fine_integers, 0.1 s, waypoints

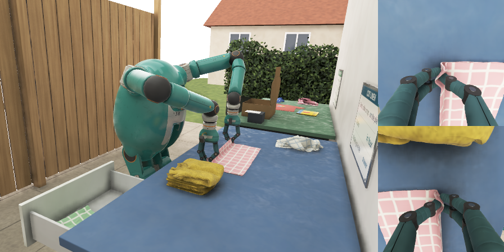R 384 -165 851, 1 0 -100, -100 -1 -1, 0, tips 0 -8 145, 12 6 146, -12 5 147. L 380 179 851, 2 2 -100, 100 -1 2, 0, tips 0 5 145, 12 -7 146, -12 -6 146. Base. Camera 780 -1163 1290, -43 86 -26, 89 46 4
38368,-16491,85075,-22279,22024,-77,0,0,-768,14521,1151,561,14648,-1151,542,14670,38027,17929,85141,22267,22146,365,0,0,493,14464,1152,-732,14592,-1151,-571,14563,0,0,0

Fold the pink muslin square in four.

37903,-16501,84721,-22370,21950,-46,0,0,1574,13186,1152,-1337,13693,-1151,-1392,13701,37601,17920,84708,22276,22155,356,75,0,-1778,13078,1151,1115,13662,-1152,1116,13658,55,50,-2
